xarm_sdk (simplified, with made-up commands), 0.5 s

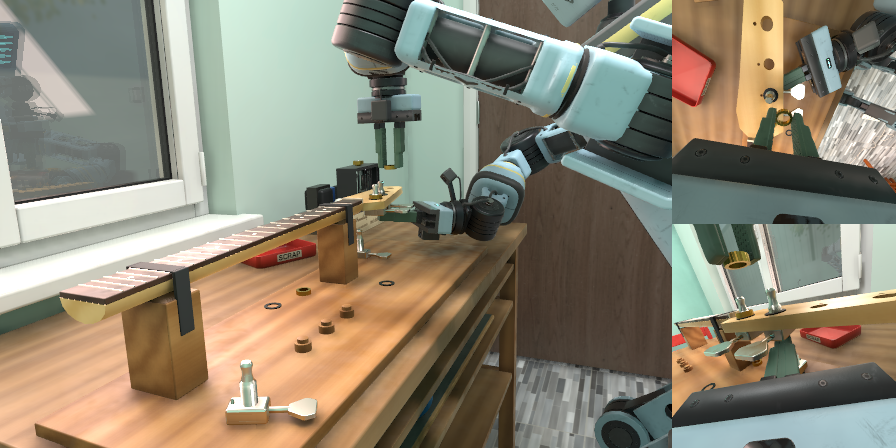R 535 79 98, 71 69 11, 70 -72 1, 0. L 512 87 205, 0 0 -100, -99 -10 0, 22. Base. Camera 8 975 286, 57 -80 -19, -82 -58 -5
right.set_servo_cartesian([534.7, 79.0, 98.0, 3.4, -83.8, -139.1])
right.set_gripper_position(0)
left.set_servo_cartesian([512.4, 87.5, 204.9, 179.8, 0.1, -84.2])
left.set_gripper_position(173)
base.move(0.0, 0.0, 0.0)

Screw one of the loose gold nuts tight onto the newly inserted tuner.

right.set_servo_cartesian([534.4, 79.7, 100.9, 3.5, -83.2, -139.2])
left.set_servo_cartesian([536.3, 83.5, 189.0, 179.8, 0.1, -82.5])
left.set_gripper_position(0)
base.move(0.0, 0.1, 0.0)
